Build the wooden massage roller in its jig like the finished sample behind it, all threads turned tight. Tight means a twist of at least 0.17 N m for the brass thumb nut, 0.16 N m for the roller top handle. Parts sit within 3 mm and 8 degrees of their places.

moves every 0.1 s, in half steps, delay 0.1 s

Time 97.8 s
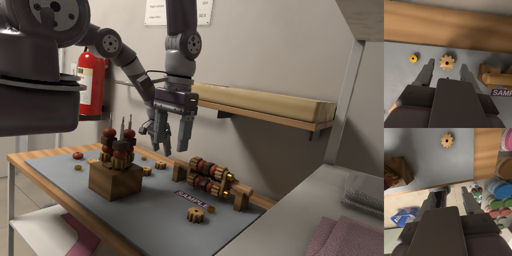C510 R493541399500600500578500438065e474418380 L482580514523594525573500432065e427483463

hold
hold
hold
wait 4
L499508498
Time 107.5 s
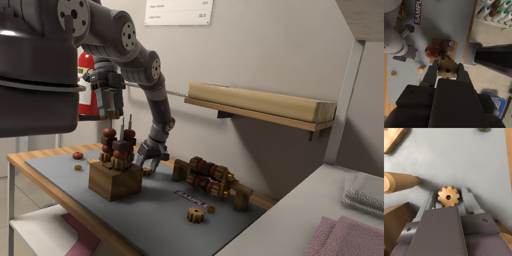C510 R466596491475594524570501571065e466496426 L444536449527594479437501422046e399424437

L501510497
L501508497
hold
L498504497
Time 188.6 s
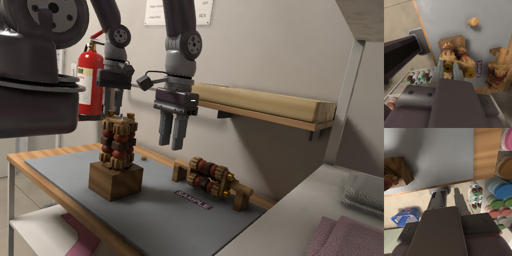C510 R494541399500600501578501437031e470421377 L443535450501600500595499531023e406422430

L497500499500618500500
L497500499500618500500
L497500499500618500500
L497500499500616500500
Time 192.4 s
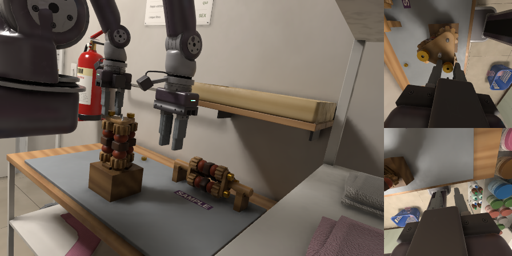C510 R494541399500600501578501437031e470421377 L443535450501600501439501421030e406422430

L497500499500384500500
L499500498500382500500
L499498498500382500500
L497498499500382500500
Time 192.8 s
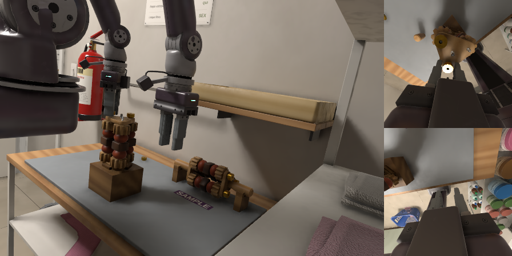C510 R494541399500600501578501437031e470421377 L443535450501600500518500402030e406422430

L497498499500384500500
L497498499500384500500
L499498498500382500500
L499498498500382500500
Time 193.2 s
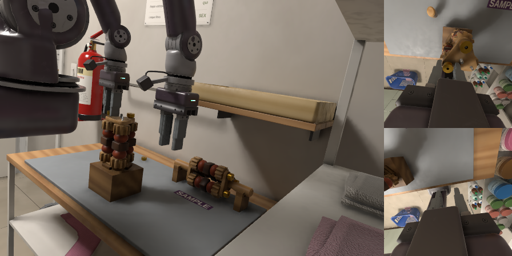C510 R494541399500600501578501437031e470421377 L443535450501600500585500448030e406422430

L499498498500382500500
L497498499502382499500
L496500498502382499500
L496500498500384500500
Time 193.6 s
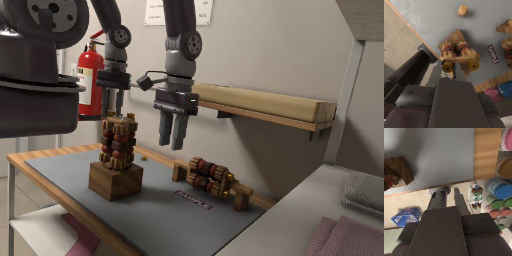C510 R494541399500600501578501437031e470421377 L443535450501600501596499530030e406422430

L497498499500384500500
L499498498500384500500
L499498498500390500500
L499498498500428500500
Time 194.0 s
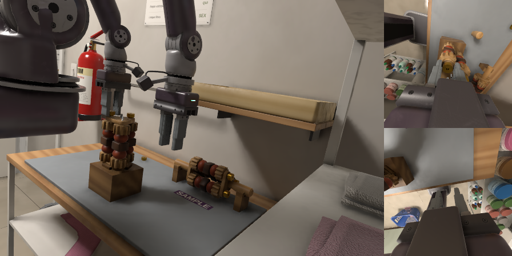C510 R494541399500600501578501437031e470421377 L443535450501600500542500591030e406422431

L497498499
hold
hold
L497498499502506499489
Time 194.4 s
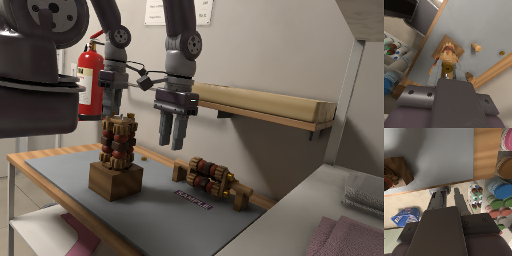C510 R494541399500600501578501437031e470421377 L443535450501600500522500598030e406422431

L499498498502516499500
L499498498500536500500
L499498498500558500500
L499500498500584500500
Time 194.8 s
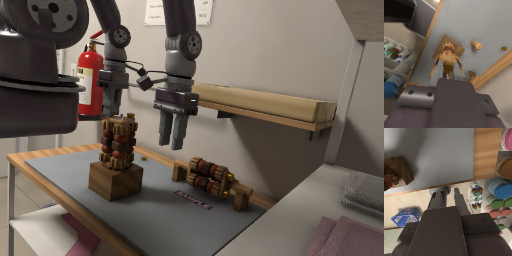C510 R494541399500600501578500437031e470421377 L443535450501600500539500592024e406422430

L499500498500606500495
L499500498500616500500
L498500497500618500500
L498500497500616500500
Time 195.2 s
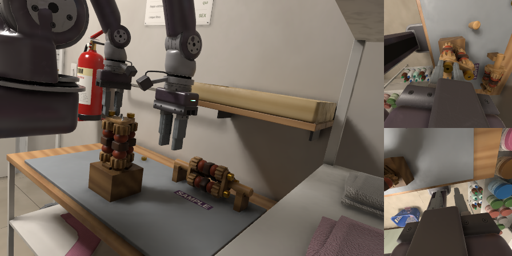C510 R494541399500600501578500437031e470421377 L443535450501600501592499540024e406422430

Re501500502 L498500497498616501500e494506499
L499500498498616501500
L496500498500616500500
L498500497500616500500
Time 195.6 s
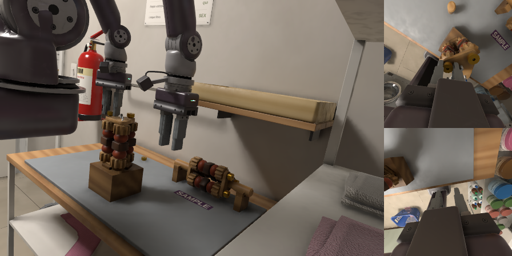C510 R494541399500600501578500437031e470420377 L443535450501600500591500459024e405423430

L499500498500618500500
L497500499498618501500
L497500499500616500500
L498500497500616500500
